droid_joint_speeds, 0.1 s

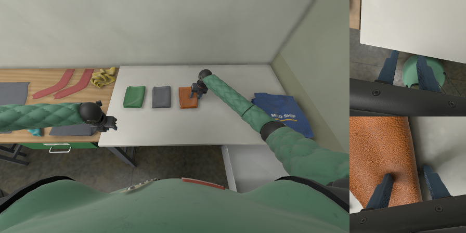R joints 37 26 -49 77 52 -81 33, 820 -154 839, 0 19 -98, 0 -98 -19, 53. L joints 72 74 -111 135 46 -64 73, 476 345 992, 17 0 -99, 0 -100 0, 32. Torso joints 930. Base. Head 0 58. Camera 131 3 1674, 52 0 -85, 0 -100 0

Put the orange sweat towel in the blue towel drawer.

[-0.04, -0.01, 0.04, 0.00, 0.06, 0.05, -0.04, 0.61, 0.00, 0.00, 0.00, 0.00, 0.00, 0.00, 0.00, 0.71, -0.001, 0.000, 0.000, 0.00, 0.00, 0.00]
